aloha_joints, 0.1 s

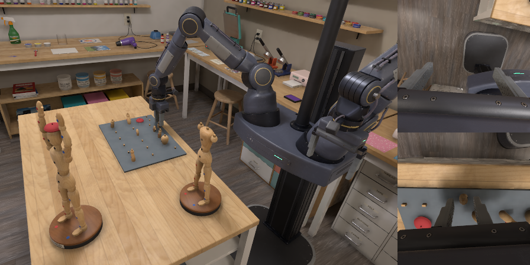R joints 26 45 -35 95 22 32 -67, 339 -534 40, 0 0 -100, -1 100 0, 35. L joints 1 -14 0 137 -23 59 13, 240 254 266, 0 0 -100, 0 -100 0, 110. Torso joints 591. Base. Camera 923 499 707, -54 -66 -52, -80 60 7
[0.009, -0.244, 0.008, 2.396, -0.409, 1.028, 0.219, 1.00, 0.459, 0.786, -0.619, 1.656, 0.382, 0.553, -1.178, 0.32, 0.591, 0.000, 0.000, 0.000]

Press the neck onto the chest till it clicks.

[0.009, -0.243, 0.008, 2.397, -0.409, 1.028, 0.220, 1.00, 0.485, 0.815, -0.595, 1.647, 0.394, 0.525, -1.188, 0.32, 0.591, 0.000, 0.000, 0.000]
